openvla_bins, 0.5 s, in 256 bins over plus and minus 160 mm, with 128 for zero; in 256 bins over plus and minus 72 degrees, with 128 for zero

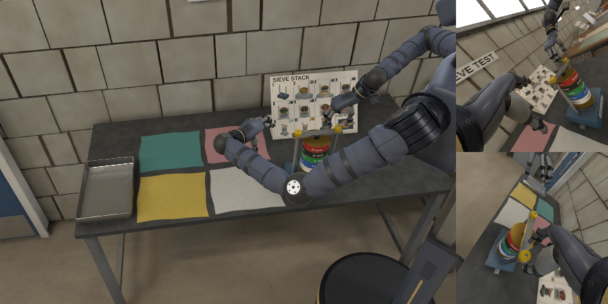R 429 -113 1574, 3 73 69, -100 -1 5, 47, tips 15 16 125, 24 78 125, 6 78 125, -10 40 66, -21 39 60. L 132 -53 1495, 41 29 87, -52 85 -4, 96, tips 15 12 123, 21 -106 124, 4 -106 125, -13 -107 122, -28 -104 102. Base. Camera 1324, -3 -72 -69

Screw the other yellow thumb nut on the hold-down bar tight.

129 137 137 128 120 120 127 128 128 128 128 128 128 128 128 128 128 128 128 128 128 128 128 128 128 128 128 128 255 128 128 128 128 128 128 128 128 128 128 128 128 128 128 128 128 128 128
